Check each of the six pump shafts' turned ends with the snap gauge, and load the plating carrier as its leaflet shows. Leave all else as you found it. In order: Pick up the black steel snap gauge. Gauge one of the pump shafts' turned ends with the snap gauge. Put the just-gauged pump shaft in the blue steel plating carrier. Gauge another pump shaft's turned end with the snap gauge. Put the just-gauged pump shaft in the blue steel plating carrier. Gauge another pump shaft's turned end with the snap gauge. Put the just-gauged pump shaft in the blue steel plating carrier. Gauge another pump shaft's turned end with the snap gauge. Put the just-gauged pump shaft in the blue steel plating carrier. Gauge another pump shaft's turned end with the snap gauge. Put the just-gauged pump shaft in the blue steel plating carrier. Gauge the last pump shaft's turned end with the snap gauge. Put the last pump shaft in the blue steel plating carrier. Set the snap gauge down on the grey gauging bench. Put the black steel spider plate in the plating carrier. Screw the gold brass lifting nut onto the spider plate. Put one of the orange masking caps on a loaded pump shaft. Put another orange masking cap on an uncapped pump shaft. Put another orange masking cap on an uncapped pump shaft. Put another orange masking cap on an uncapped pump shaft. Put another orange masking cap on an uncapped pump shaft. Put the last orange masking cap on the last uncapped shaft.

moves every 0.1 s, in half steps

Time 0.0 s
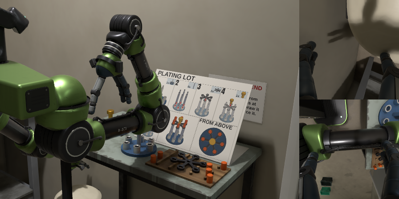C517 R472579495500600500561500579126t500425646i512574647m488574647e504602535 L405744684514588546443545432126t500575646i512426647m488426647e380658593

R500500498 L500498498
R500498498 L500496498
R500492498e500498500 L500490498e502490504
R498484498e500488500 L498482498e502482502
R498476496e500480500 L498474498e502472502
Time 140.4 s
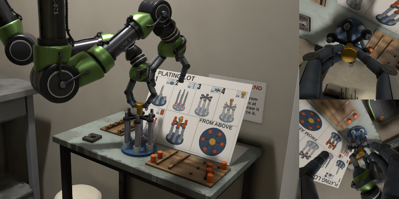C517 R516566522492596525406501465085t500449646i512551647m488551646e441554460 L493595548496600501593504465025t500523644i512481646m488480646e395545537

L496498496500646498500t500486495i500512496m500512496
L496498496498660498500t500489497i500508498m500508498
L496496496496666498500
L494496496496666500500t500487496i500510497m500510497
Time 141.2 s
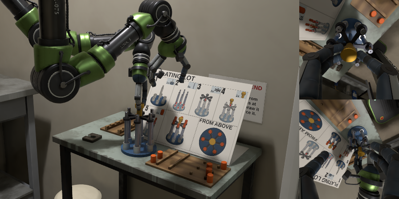C517 R516566522492596525406501465085t500449646i512551647m488551646e441554460 L494595548500600504491504400027t500524644i512480646m488479646e411536543

L498498500500354500500t500502500i500498500m500498500
L498496500500340498500
L500496500498334498500t500501500
L500496500498334496500t500496500i500503500m500503500
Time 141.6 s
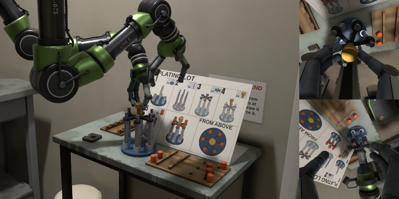C517 R516566522492596525406501465085t500449646i512551647m488551646e441554460 L493595548496600503565505424032t500526645i512478646m488477646e400543540

L502496500498350496500t500491498i500507498m500507498
L502496498500432494500t500482494i500514495m500514496
L500498498500528496500t500478491i500517494m500516495
L498498498500606496500t500482494i500514495m500513496
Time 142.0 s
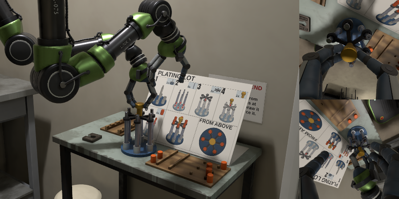C517 R516566522492596525406501465085t500449646i512551647m488551646e441554460 L493595548496600501593504465025t500523644i512481646m488481645e395545537

L498496496500644498500t500488497i500511497m500509498
L498496496498660498500t500487496m500509497
L496496496498666498500t500486495i500512496m500510497
L496498496496666498500t500485495i500513496m500511497
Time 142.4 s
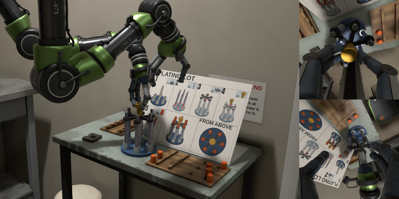C517 R516566522492596525406501465085t500449646i512551647m488551646e441554460 L493595548497600505540505408025t500523644i512481646m488481646e404540541

L494496496496658500500
L494496496496616500500i500512496
L494496496496570502500t500486496m500510497
Lt500490497i500510497m500508497
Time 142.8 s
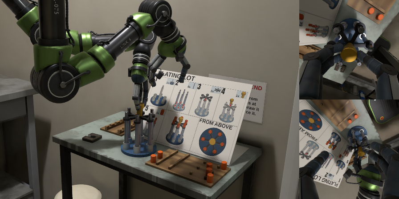C517 R516566522492596525406501465085t500449646i512551647m488551646e441554460 L493595548501600504472504404025t500523644i512481646m488481646e413534543

Lt500489497m500509497
hold
Lt500490497
L496498498500490500500t500493498i500508498m500507498
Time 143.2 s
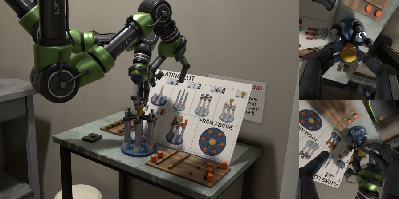C517 R516566522492596525406501465085t500449646i512551647m488551646e441554460 L493595548500600503467503406025t500522644i512480646m488480646e414533543

L498498498500450500500t500498499i500503499m500502499
L498498498500400500500t500501500i500499500m500499500
L498498500500362498500t500502500i500498500m500498500
L498498500500342498500t500503500i500497500m500498500
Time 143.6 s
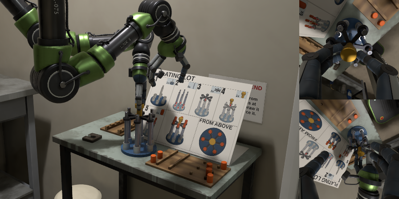C517 R516566522492596525406501465085t500449646i512551647m488551646e441554460 L493595548499600504504504400029t500524645i512478647m488478646e409537543

L500498500500334498500t500502500i500498500
L500496500498332498500t500501501i500499500
L502496500498332496500t500496500i500504499m500503500
L502496500498348494500t500490498i500509498m500507499
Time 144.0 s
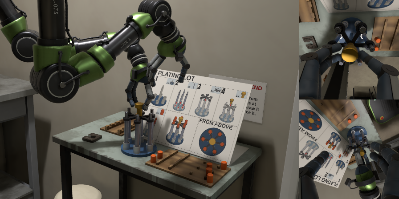C517 R516566522492596525406501465085t500449646i512551647m488551646e441554460 L493595548494600502580506440032t500526645i512477646m488477646e398544539

L502496498500432494500t500481493i500515495m500514496
L500496498500528494500t500479492i500515495m500514495
L498496498500604496500t500483493i500513495
L498496498498644498500t500483494i500514496m500513496
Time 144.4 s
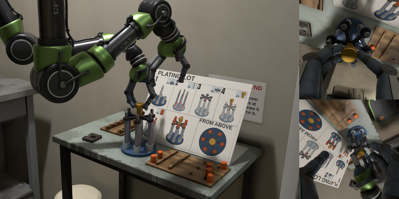C517 R516566522492596525406501465085t500449646i512551647m488551646e441554460 L493595548496600502587505450025t500523644i512481646m488481645e396545538

L498496498498660498500t500484495i500513496m500511497
L496494498496666498500
L496496498496668498500t500485495i500512496
L496496496496652500500t500489497i500509498m500508498
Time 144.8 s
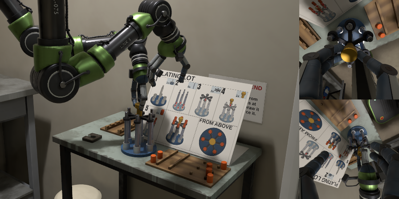C517 R516566522492596525406501465085t500449646i512551647m488551646e441554460 L493595548499600505519505402025t500523644i512481646m488481646e407539542

L496496496496568500500t500496499i500503499m500503499
L498496498498472500500t500501500i500499500m500499500
L498496498498394500500t500502500i500498500m500498500
L498496498498356500500t500502500i500498500m500498500
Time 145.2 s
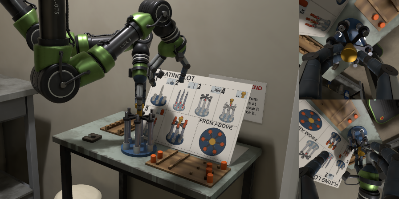C517 R516566522492596525406501465085t500449646i512551647m488551646e441554460 L494595548499600504507504400029t500525645i512479646m488479646e408537542

L498496500498340500500
L498498500498336498500t500501500i500498500m500499500
L500498500500334498500i500499500
L500498500500350496500t500495499i500504499m500504499
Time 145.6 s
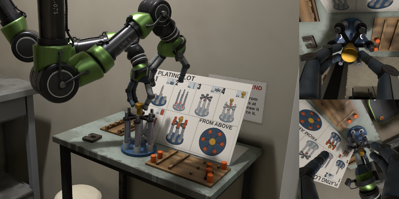C517 R516566522492596525406501465085t500449646i512551647m488551646e441554460 L493595548495600502580505441032t500527645i512477646m488477646e398544539

L502496498500434496500t500485496i500512497m500511497
L500498498500530496500t500476491i500519494m500518494
L498498498500606496500t500474488i500521492m500521492
L496498496500644498500t500478490i500518493m500518493
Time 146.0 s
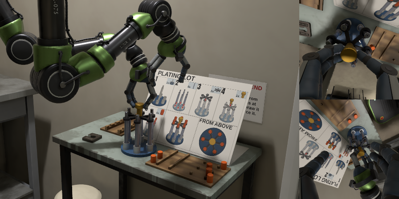C517 R516566522492596525406501465085t500449646i512551647m488551646e441554460 L493595548495600502587505450024t500522644i512481646m488481645e396545538

L496496496498660498500t500479492i500517494m500517494
L496496496496666498500t500482493i500515495m500515495
L494496498496668500500t500483494i500514495m500514495
L494496498496652500500t500487496i500511497m500510497
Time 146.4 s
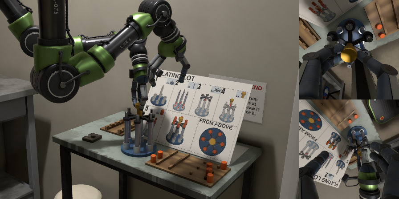C517 R516566522492596525406501465085t500449646i512551647m488551646e441554460 L493595548499600505520505402024t500522644i512481646m488481645e406539542

L496496498496570500500t500495499i500504499m500504499
L496496498496474500500t500501500i500499500m500499500
L498498498498394500500t500502500i500498500m500498500
L498498500498356500500i500498500
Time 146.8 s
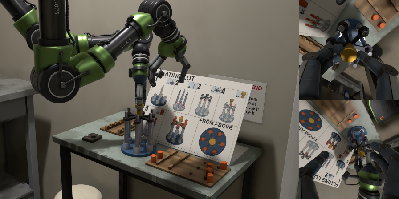C517 R516566522492596525406501465085t500449646i512551647m488551646e441554460 L494595548499600504507504400029t500525644i512479646m488478646e408537542

L498498500498340500500
L498496500498336498500t500501501m500499501
L498496500498334498500t500497500i500503500m500502500
L500496500500350496500t500491498i500507499m500506499
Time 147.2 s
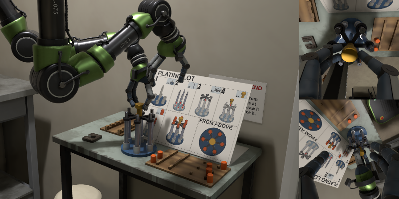C517 R516566522492596525406501465085t500449646i512551647m488551646e441554460 L493595548495600502580505441031t500526645i512479646m488478646e397544539

L500498498500434496500t500482494i500513496m500513496
L500498496500530496500t500481493i500514495m500514495
L498498496500606498500t500484494i500513495m500513495
L496498496500644498500i500514496m500513496
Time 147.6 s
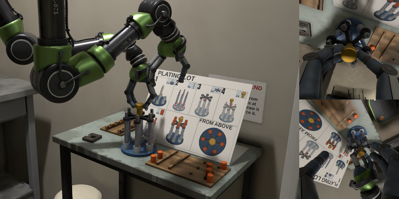C517 R516566522492596525406501465085t500449646i512551647m488551646e441554460 L493595548496600502587505450025t500523644i512481646m488480646e396545538

L496498496498660498500t500490497i500509497m500508498
L496496496496666498500t500489497m500509498
L494496496496666500500t500488497i500510497
L494496496496658500500t500486496i500511497m500511497
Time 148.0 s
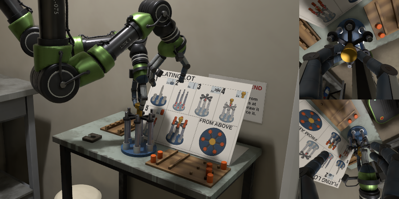C517 R516566522492596525406501465085t500449646i512551647m488551646e441554460 L493595548499600505519505402025t500523644i512481646m488480646e407538542

L494496496496616500500t500487496m500510497
L494496496496570502500t500488496
Lt500491498i500508498m500507498
Li500509497m500508498
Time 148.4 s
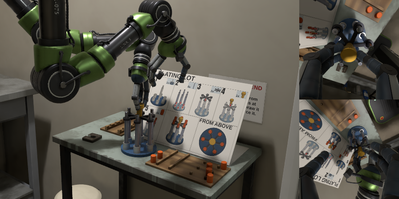C517 R516566522492596525406501465085t500449646i512551647m488551646e441554460 L493595548500600503469503405025t500523645i512481646m488480646e414533543

L494498498500502500500
Lt500492498i500508498m500508498
Lt500494498i500507498m500506498
L496498498500490500500t500496499i500505499m500504499
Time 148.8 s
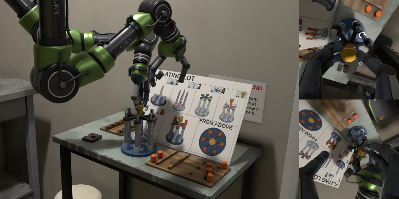C517 R516566522492596525406501465085t500449646i512551647m488551646e441554460 L493595548500600503467503406026t500523645i512480647m488479646e414533543

L496498500500450500500t500499500i500502500m500502500
L498498500500402500500t500501500i500499500m500499500
L498500500500362500500t500502500i500498500m500498500
L498498500500342498500t500503500i500497500m500497500
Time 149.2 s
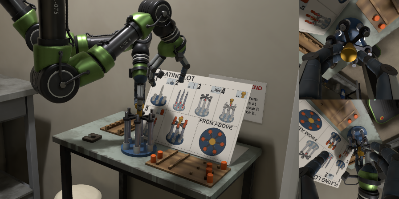C517 R516566522492596525406501465085t500449646i512551647m488551646e441554460 L493595548498600504515504401030t500525645i512478647m488477647e409537543

L500498500500334498500
L500496500500332496500t500499500i500501500m500501500
L502496500498332496500
L502496500498348494500t500499500i500501500m500501500
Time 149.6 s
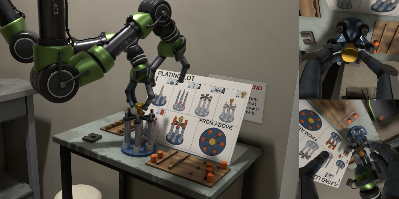C517 R516566522492596525406501465085t500449646i512551647m488551646e441554460 L493596548494600502586506449031t500526646i512478647m488477647e398544539

L502496498498432494500t500494498i500505498m500504498
L500496496500528496500t500486496i500510497m500510497
L498496498500606496500t500481493i500515495m500514495
L498496498500644498500
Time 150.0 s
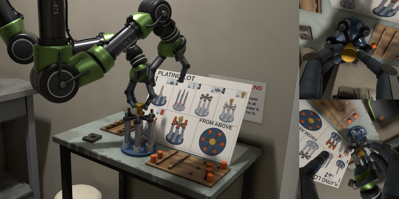C517 R516566522492596525406501465085t500449646i512551647m488551646e441554460 L493596548496600502582505442025t500523644i512481646m488481645e396545538

L498496498498660498500t500485495i500512496m500510497
L496496498498666498500t500485495i500513496
L496496498496668498500i500512496
L496496498496652500500t500489497i500509497m500507498
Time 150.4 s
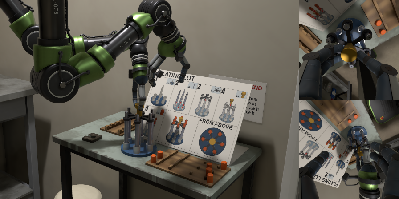C517 R516566522492596525406501465085t500449646i512551647m488551646e441554460 L493596548499600505508505400025t500523644i512480646m488481645e406539542

L496496498496570500500t500496499i500503499m500503499
L498496498496472500500t500501500i500499500m500499500
L498496498498394500500t500502500i500498500m500498500
L498496500500356500500t500502500i500498500m500498500
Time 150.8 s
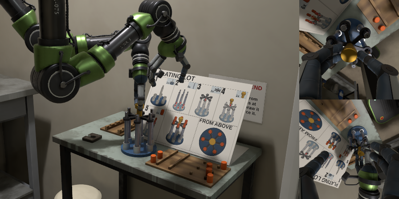C517 R516566522492596525406501465085t500449646i512551647m488551646e441554460 L493596548499600504517504402030t500525645i512479646m488478646e408537542

L498496500498342500500i500498500
L498498500498336498500i500500501m500499500
L500498500498334498500t500497499i500503499m500502500
L500498500500350496500t500491498i500507498m500506499
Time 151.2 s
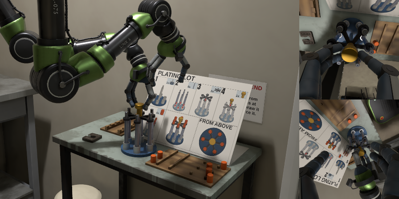C517 R516566522492596525406501465085t500449646i512551647m488551646e441554460 L493596548495600501586505450030t500526645i512479646m488478646e397544539

L502496498500434496500t500482495i500514496m500513497
L500498496500530496500t500474489i500519493m500519493
L498498496500606498500t500476490
L496498496500644498500t500479492m500518494
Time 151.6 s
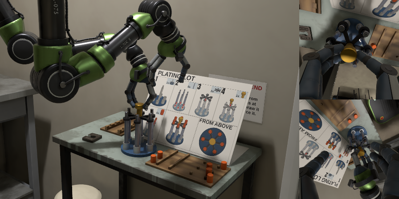C517 R516566522492596525406501465085t500449646i512551647m488551646e441554460 L494596548496600502582505442024t500522644i512481646m488480646e396545538

L496496496498660498500t500482494i500516495m500515495
L494496496496666498500t500484494i500514495m500514495
L494496498496668500500t500485495i500513496m500512496
L494496498496650500500t500489496i500509497m500509497
